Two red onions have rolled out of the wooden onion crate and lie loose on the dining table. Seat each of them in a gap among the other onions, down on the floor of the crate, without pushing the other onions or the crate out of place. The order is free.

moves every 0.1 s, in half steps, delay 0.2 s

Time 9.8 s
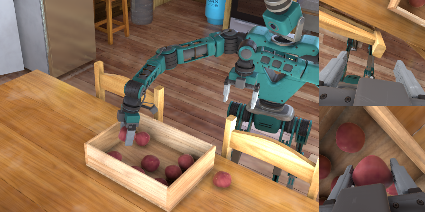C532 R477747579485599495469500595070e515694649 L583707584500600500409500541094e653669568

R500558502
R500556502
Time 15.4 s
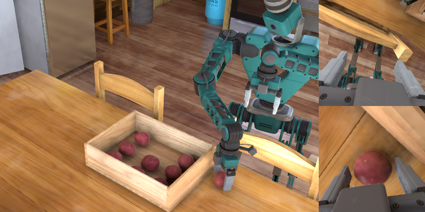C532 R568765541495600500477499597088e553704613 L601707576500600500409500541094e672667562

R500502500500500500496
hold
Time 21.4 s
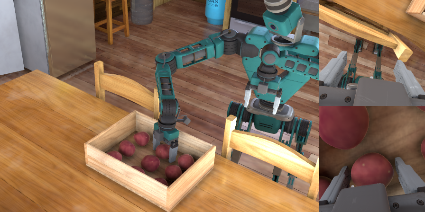C532 R514765578496600497438500578088e515702653 L601707576500600500409500541094e672667562

R500430500
R503414503
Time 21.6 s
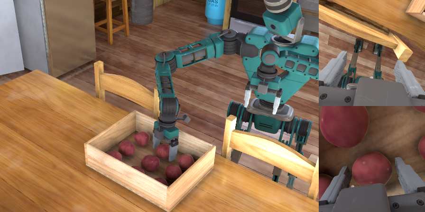C532 R514762578496600496438500578088e515701653 L601707576500600500409500541094e672667562

R506408509502500500506
R513408519
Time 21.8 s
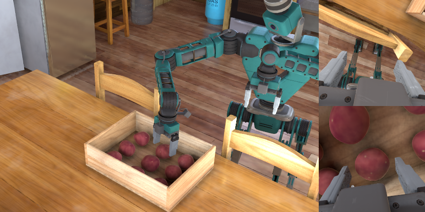C532 R514755578496600496438500578088e514699653 L601707576500600500409500541094e672667562

R519412526500500500500
R519422528
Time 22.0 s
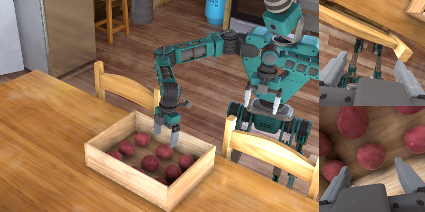C532 R515745579496600497438500578088e513695654 L601707576500600500409500541094e672667562

R516436525
R513456517
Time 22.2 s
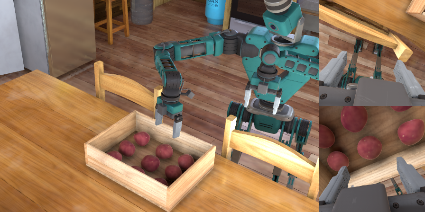C532 R517735582496600496438500578094e512691656 L601707576500600500409500541094e672667562

R507472511
R503488505
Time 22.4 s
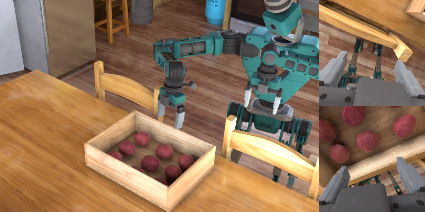C532 R519728584495600496438500578094e512689658 L601707576500600500409500541094e672667562

hold
hold
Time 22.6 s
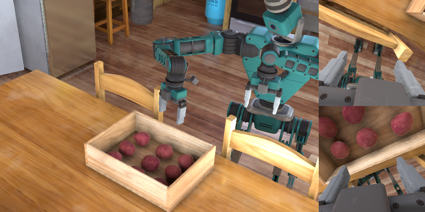C532 R520724586496600496438500578094e511688658 L601707576500600500409500541094e672667562

hold
hold
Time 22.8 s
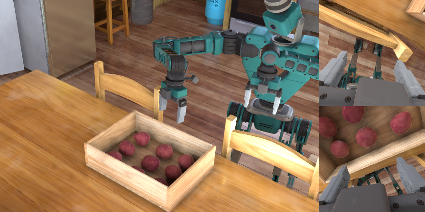C532 R520724586496600497438500578094e511687658 L601707576500600500409500541094e672667562

hold
hold
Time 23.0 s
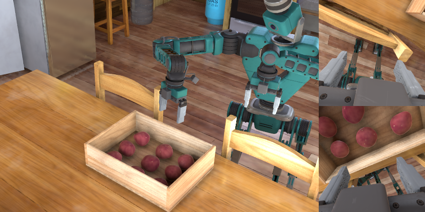C532 R520724586496600497438500578094e511687658 L601707576500600500409500541094e672667562

hold
hold
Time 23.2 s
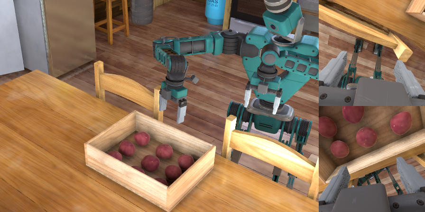C532 R520724586496600497438500578094e511687658 L601707576500600500409500541094e672667562

hold
hold
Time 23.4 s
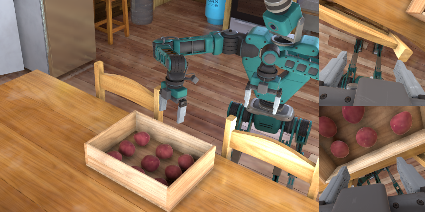C532 R520724586496600497438500578094e511688658 L601707576500600500409500541094e672667562

done
